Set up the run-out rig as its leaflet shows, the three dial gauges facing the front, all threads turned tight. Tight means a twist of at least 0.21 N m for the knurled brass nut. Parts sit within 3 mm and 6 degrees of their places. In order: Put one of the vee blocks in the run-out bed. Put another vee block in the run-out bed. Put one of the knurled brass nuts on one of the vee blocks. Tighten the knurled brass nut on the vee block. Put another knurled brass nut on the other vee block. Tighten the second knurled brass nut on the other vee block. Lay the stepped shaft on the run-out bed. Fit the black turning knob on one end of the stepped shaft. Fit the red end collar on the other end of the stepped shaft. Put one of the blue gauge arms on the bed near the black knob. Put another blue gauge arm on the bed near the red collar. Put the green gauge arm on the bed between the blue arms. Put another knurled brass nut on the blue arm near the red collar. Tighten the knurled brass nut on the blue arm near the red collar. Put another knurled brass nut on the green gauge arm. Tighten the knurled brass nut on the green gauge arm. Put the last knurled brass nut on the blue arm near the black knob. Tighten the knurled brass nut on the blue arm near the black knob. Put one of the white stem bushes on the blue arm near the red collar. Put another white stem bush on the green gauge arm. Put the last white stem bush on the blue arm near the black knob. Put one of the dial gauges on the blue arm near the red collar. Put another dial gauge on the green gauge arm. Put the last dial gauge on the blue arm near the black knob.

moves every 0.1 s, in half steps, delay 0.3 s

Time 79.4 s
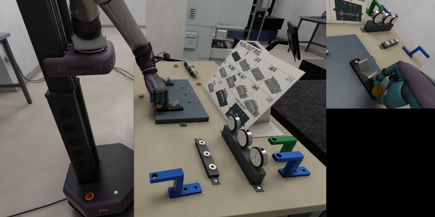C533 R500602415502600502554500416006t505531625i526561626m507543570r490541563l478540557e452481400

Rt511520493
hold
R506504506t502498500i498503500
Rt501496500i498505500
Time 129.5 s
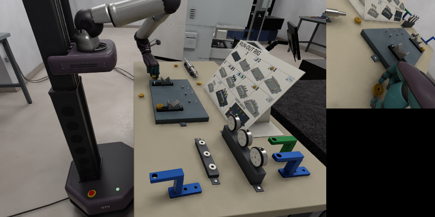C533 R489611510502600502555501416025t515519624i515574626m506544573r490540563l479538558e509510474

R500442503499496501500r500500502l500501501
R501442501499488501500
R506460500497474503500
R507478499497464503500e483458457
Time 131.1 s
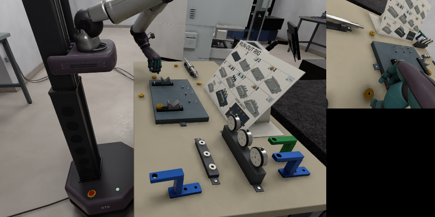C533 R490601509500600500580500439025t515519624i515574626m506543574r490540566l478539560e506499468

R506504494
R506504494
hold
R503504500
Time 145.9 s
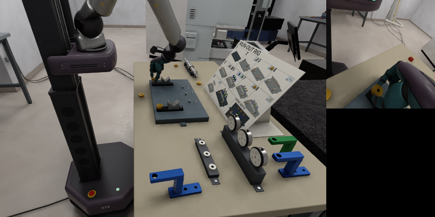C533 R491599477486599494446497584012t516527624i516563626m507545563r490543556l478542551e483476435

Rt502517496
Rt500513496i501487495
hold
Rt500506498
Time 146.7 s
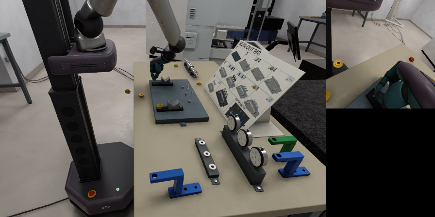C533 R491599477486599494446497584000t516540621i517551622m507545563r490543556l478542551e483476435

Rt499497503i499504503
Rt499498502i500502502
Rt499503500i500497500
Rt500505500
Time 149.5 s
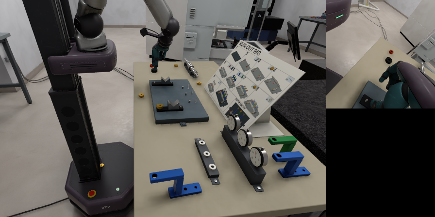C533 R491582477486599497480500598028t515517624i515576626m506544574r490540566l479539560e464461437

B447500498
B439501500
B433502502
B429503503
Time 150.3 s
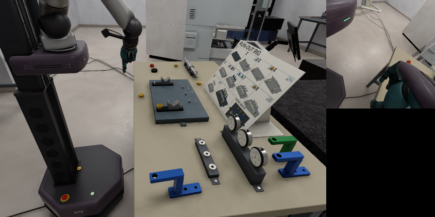C533 R446582467486599497480500598028t515517624i515576626m506544574r490540566l479539560e415460426

B444501501
B453501500
B462500500
B473500500
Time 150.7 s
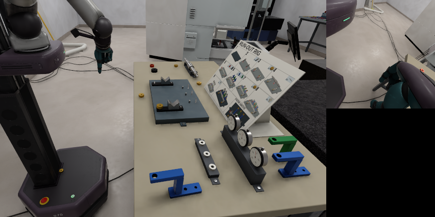C533 R420582463486599497480500598028t515517624i515576626m506544574r490540566l479539560e389460421

B485500500
hold
hold
hold
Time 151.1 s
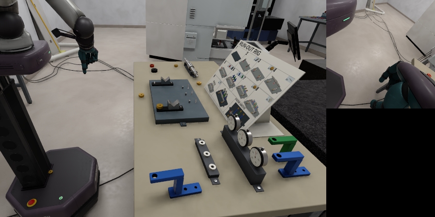C533 R409582460486599497480500598028t515517624i515576626m506544574r490540566l479539560e379460419

hold
hold
hold
R497502500
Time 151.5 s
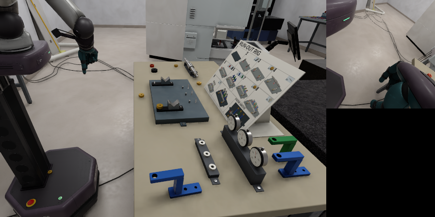C533 R409583460486599497480500598028t515517624i515576626m506544574r490540566l479539560e378460419

R499508499e500510500
R497518500e500518500
R499526499e499528501
R499534501e499536501
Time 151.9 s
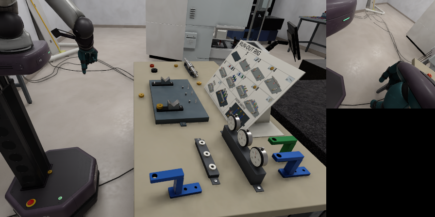C533 R409583460486599497480500598028t515517624i515576626m506544574r490540566l479539560e378460419

R500542500e499544501
R499550501e500552500
R499558499e503556497
R497566500e509560494
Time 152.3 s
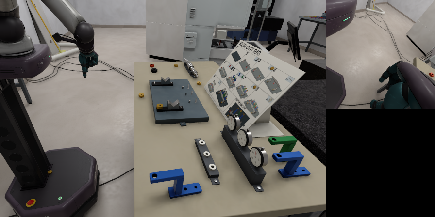C533 R409589460486599497480500598028t515517624i515576626m506544574r490540566l479539560e378466419

R499564499e509560494
R497558500e503556497
R499554499e500554500
R497552500e500554500
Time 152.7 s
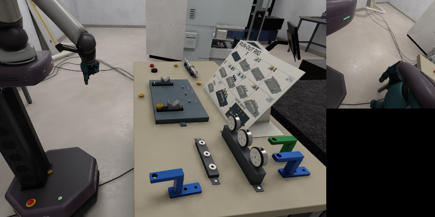C533 R409599460486599497480500598028t515517624i515576626m506544574r490540566l479539560e379476418

R499550499e499552501
R499550499e499552501
R499552499e500554500
R497552500e500554500
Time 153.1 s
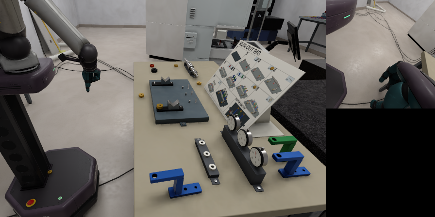C533 R409607460486599497480500598028t515517624i515576626m506544574r490540566l479539560e379483418

R499550501e499552501
R497552500e500554500
R497552500e500552500
R499552499e500552500
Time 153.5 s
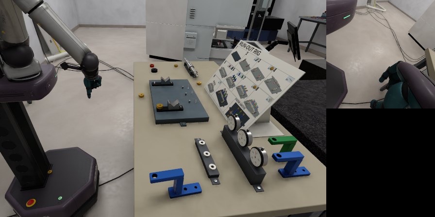C533 R409616460486599497480500598028t515517624i515576626m506544574r490540566l479539560e379492418

R499550499e499552501
R500552500e500554500
R499552501e500554500
R499552501e500554500
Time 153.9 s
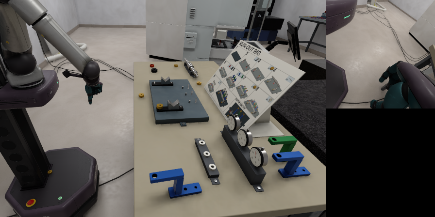C533 R409625460486599497480500598028t515517624i515576626m506544574r490540566l479539560e379501418

R497554500e500554500
R499552499e499554501
R499554499e500554500
R499552499e499552501
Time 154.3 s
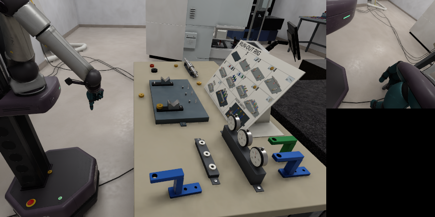C533 R409635460486599497480500598028t515517624i515576626m506544574r490540566l479539560e379512418

R497552500e500554500
R497554500e500554500
R499554501e500554500
R500554500e500554500
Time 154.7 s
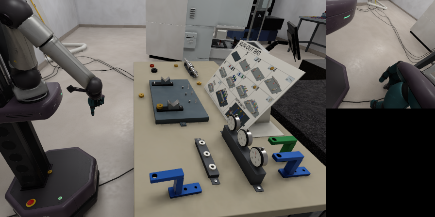C533 R409645460486599497480500598028t515517624i515576626m506544574r490540566l479539560e379521418

R500554500e500554500
R499554499e500554500
R499554499e500554500
R497552500e497552500
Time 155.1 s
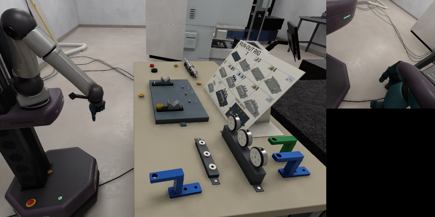C533 R409654460486599497480500598028t515517624i515576626m506544574r490540566l479539560e379531418

R499552501e500554500
R499550501e497552500
R500550500e499552501
R499548499e496550501
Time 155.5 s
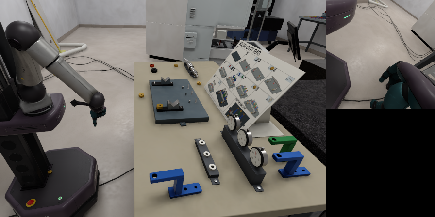C533 R409662460486599497480500598028t515517624i515576626m506544574r490540566l479539560e379538418

R499542499e493546504
R499534499e491540506
R500526500e493530504
R500516500
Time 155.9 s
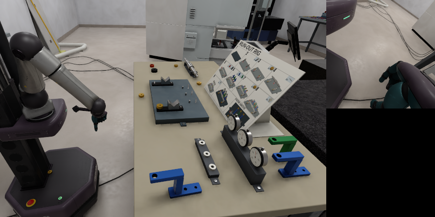C533 R409671460486599497480500598028t515517624i515576626m506544574r490540566l479539560e379547418

hold
hold
R506528511500500503500
R514558523499500507500
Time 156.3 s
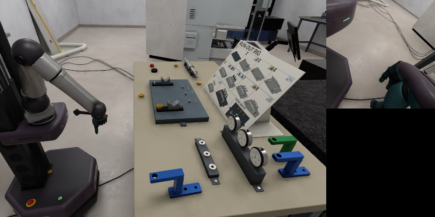C533 R409675460486599497480500598028t515517624i515576626m506544574r490540566l479539560e377552419

R521590535497500511500
R521608541497500514500
R511618540497500514500
R494622534497500517500
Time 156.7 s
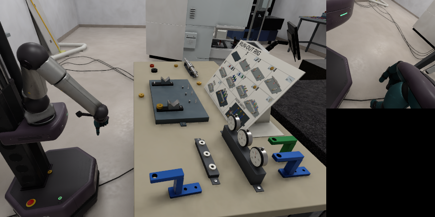C533 R410680462484599497480500598028t515517624i515576626m506544574r490540566l479539560e382555418

R470618521496500518500
R448612510494500520500
R426602497494500520500
R415594488496500518500
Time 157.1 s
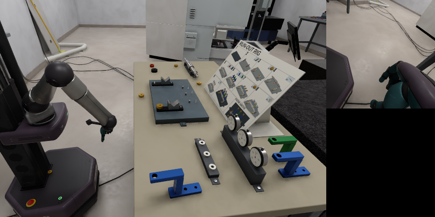C533 R411703469472596495480500598028t515517624i515576626m506544574r490540566l479539560e406576417

R407586483497500520500e540584492
R401580480497500520500
R397574478496500518500
R394570478496500518500
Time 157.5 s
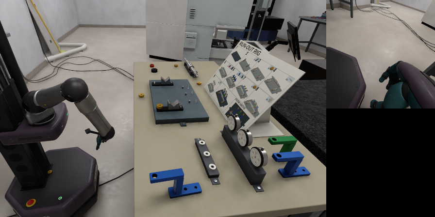C533 R399718468462592492480500598028t515517624i515576626m506544574r490540566l479539560e413588416

R390564477496500516500
R387558477497500514500
R384550477497500514500
R381546477497500514500
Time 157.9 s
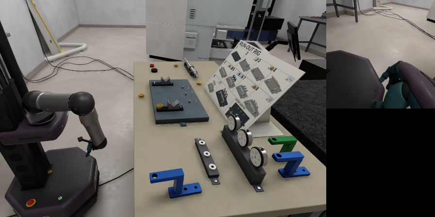C533 R381730465452587490480500598028t515517624i515576626m506544574r490540566l479539560e418602414

R381542477497500511500
R378540477497500511500
R380540475497500511500e485586473
R381538477497498511500
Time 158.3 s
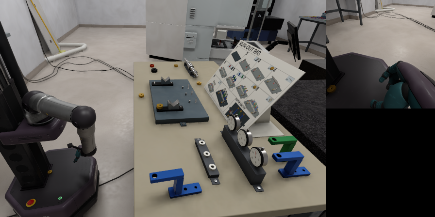C533 R361739461445583489480500598028t515517624i515576626m506544574r490540566l479539560e419617409

R394534478499498510500
R414526481499500507500
R446516488499500504500
hold
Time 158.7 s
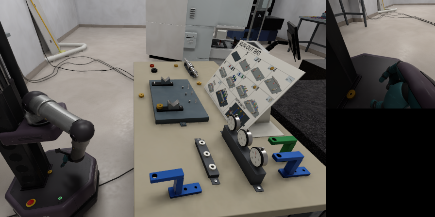C533 R341746456439579488480500598028t515517624i515576626m506544574r490540566l479539560e416632404

R493502499
hold
hold
hold
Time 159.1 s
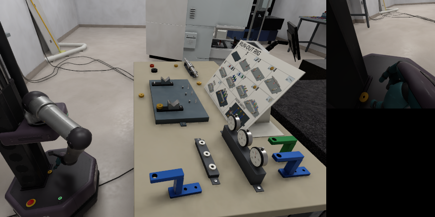C533 R332748454437577487480500598028t515517624i515576626m506544574r490540566l479539560e413640401

hold
R497498503
hold
R496496504
R499498501
hold
R500500500
hold
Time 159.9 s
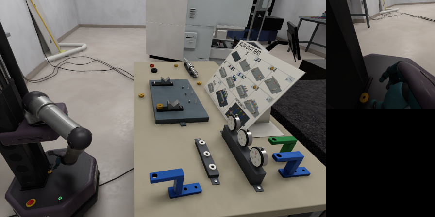C533 R332748455437577487480500598028t515517624i515576626m506544574r490540566l479539560e413641401

R493506499t500504500i500496500
R484514493501500496500t501509499i501491499m500500498r500501498l500500499
R475524489501500493500t500504500i500496500m500500499r500501500l501500500
R470528487501500490500t500499500i500501500m499500500r500500501
R469530486501500490500m500500501l500500501
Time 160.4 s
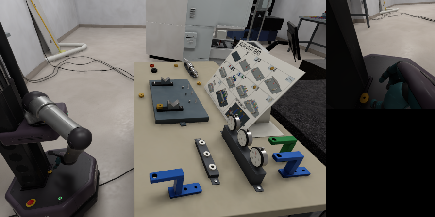C533 R331748455437577487480500598025t515519624i515574626m506544574r490540566l479539560e413641401

R469532486501500490500t500498500m500500501
R475526489503500492500
hold
R493506496
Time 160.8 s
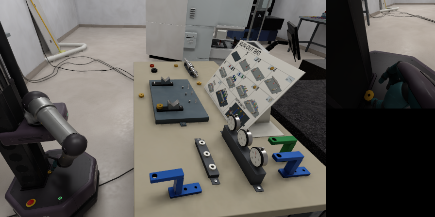C533 R326753453441580488480500598023t515520624i515573625m506543574r490540566l479539560e408646397

hold
hold
hold
R499500501
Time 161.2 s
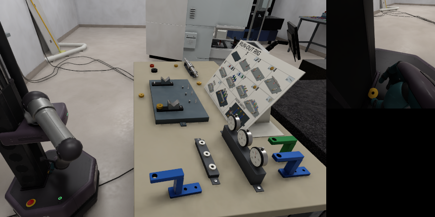C533 R324756451444582489480500598023t515520624i515574625m506543574r490540566l479539560e404649393

R494504500
R493508499
R490510496
R490512496
R489510497
R490512499
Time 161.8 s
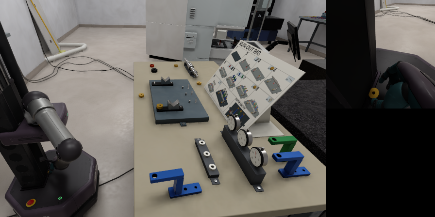C533 R323757451444582489480500598023t515520624i515574625m506543574r490540566l479539560e403650392

R493512499
R493512499
R496512499
R496512499
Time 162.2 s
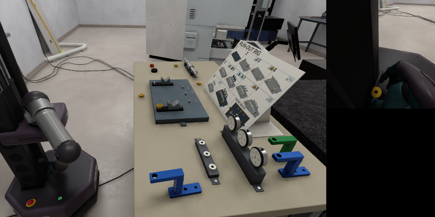C533 R321759451444582489480500598023t515520624i515574625m506543574r490540566l479539560e401652392

hold
hold
hold
Rt500504500i500495500
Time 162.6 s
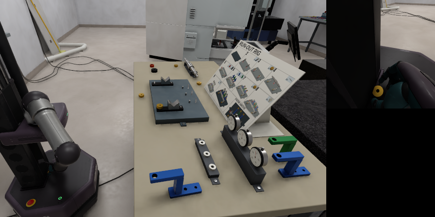C533 R321761450444582489480500598023t515520624i515574625m506543574r490540566l479539560e401654392

Rt500505500
Ri500495500
Rt500504500i500495500
Rt500503500i500495500
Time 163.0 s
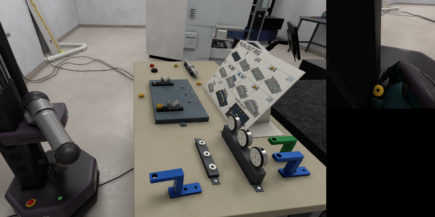C533 R321761450444582489480500598020t515522624i515571626m506543574r490540566l479539560e400654392

Rt500503500i500495500
Rt500501500i500497499
Rt500508498i501491497m500500498r500500498l500500498
Rt501514496i502486495m500500497r500500497l501500497
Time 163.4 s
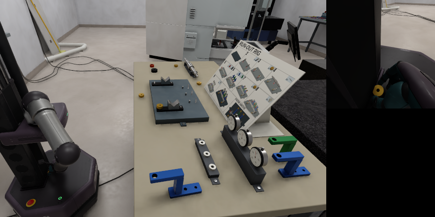C533 R321761450444582489480500598014t515526624i516566626m506543574r490540566l479539560e400654392

Rt501517495i502484495m500500497
Rt502517495m500500497r500500497l501501497
Rm500500497r500500497
Rm500500497l500500498
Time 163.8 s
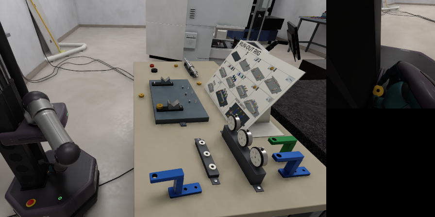C533 R321761450444582489480500598012t515527624i516564625m506544572r490540564l479539557e400654392

Rt502515496m500500497r500500497l500500498
hold
Ri503484495m500500497r500500497l500501498
Rm500500497l501498500
Rl501499500
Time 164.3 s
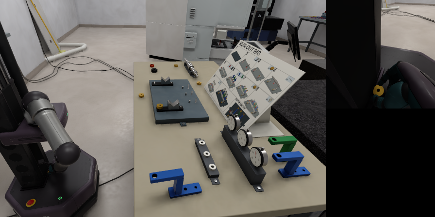C533 R321761450444582489480500598012t515528624i515565625m507544568r491540560l479540554e400654392

hold
Rl501499501
hold
hold
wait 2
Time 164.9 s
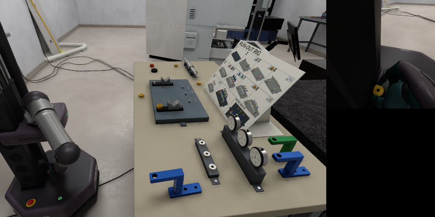C533 R321761450444582489480500598012t515528624i516565625m507544564r491540558l480538554e400654392

hold
hold
R511492503
R521486504
R530480507
R528480506
R520486506
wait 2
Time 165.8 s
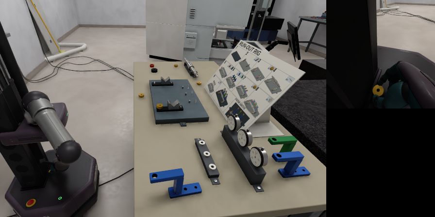C533 R324759451444582489480500598012t515528624i516565625m507544564r491540558l480538554e403651393

hold
R520482506
R542462512
R568444517
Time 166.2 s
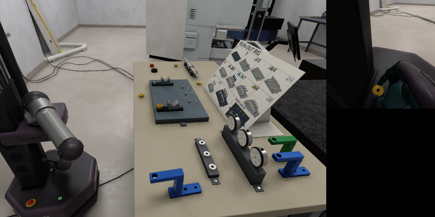C533 R326758452444582489480500598012t515528624i516565625m507544564r491540558l480538554e404649394

R583436522499500499500e551412543
R592434524
R597438524
R602446526
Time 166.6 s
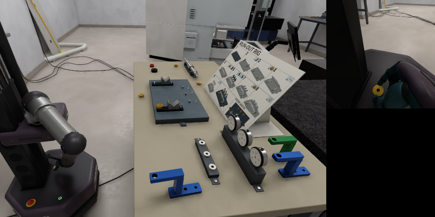C533 R335750454444582489480500598012t515528624i516565625m507544564r491540558l480538554e410639397

R605452526
R607456526
R609460525
R610462523e517432551
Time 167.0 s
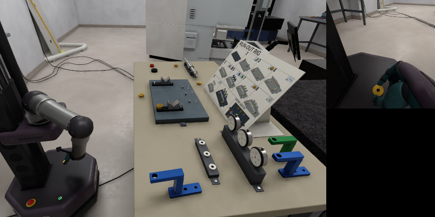C533 R352740458444582488480500598012t515528624i516565625m507544564r491540558l480538554e417623406

R610460523
R609454522
R605448520
R599440517
